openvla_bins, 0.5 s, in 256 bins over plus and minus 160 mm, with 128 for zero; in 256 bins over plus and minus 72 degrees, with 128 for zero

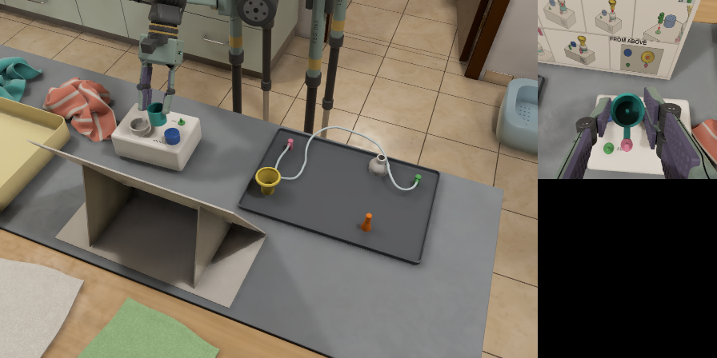R -255 -169 1155, -16 96 23, -97 -20 16, 38. Camera 938, 2 -65 -76

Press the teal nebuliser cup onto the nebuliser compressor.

92 125 146 128 130 131 62
